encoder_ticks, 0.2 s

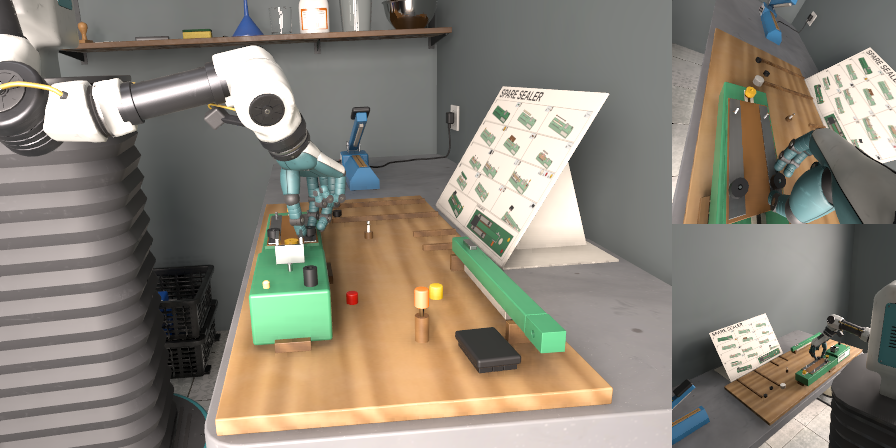R joints 12 34 90 62 -76 -50, 460 -356 93, 0 -1 -100, 66 75 0, 24, tips 15 27 124, 24 66 125, 6 66 125, -10 40 66, -21 39 60. Torso joints 397. Base. Camera 377 -1151 315, 15 95 -27, 99 -17 -5
2182,2437,3068,2749,1181,1481,24,15,27,124,24,66,125,6,66,125,-10,40,66,-21,39,60,397,0,0,2048

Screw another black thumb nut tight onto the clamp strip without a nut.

2302,2406,2919,2795,1002,1190,24,16,27,124,24,66,125,6,66,125,-10,40,66,-22,39,59,397,0,0,2048
